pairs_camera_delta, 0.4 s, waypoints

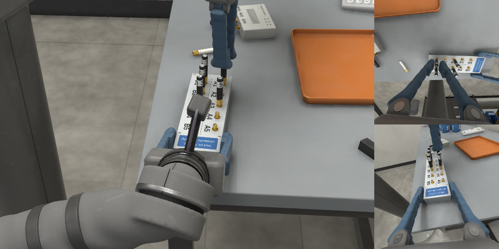R 16 27 887, 14 -24 96, 99 8 -12, 69. L 60 -113 964, 1 78 63, -28 61 -74, 13. Camera 604, -1 -78 -63

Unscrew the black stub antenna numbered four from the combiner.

R: position x=+0 y=+0 z=+0 rotation rx=+0.0 ry=+0.0 rz=-0.1 grip=-10 | L: position x=+0 y=+0 z=-1 rotation rx=+0.4 ry=+37.6 rz=+30.6
